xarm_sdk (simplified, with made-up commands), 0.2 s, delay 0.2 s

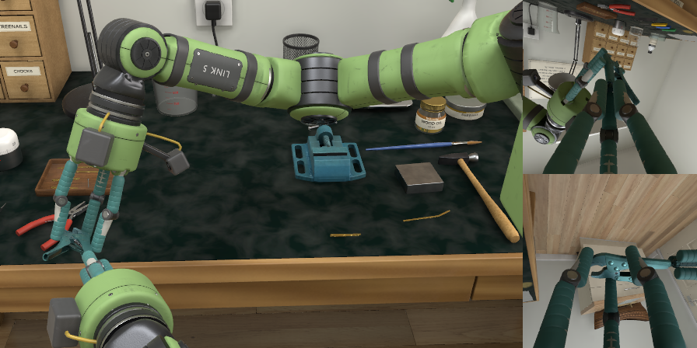R 609 -165 135, 32 39 -86, -81 59 -3, 41. L 576 -86 149, 42 -87 -24, 61 47 -63, 9. Camera 410 411 601, -3 -83 -56, -100 3 0
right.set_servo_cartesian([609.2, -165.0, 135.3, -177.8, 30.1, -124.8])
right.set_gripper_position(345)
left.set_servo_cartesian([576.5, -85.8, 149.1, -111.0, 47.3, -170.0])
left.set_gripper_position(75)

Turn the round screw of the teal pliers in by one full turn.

right.set_servo_cartesian([607.7, -162.7, 136.2, -177.9, 30.3, -124.4])
right.set_gripper_position(264)
left.set_servo_cartesian([577.0, -86.6, 148.3, -118.3, 59.1, -179.0])
left.set_gripper_position(1)
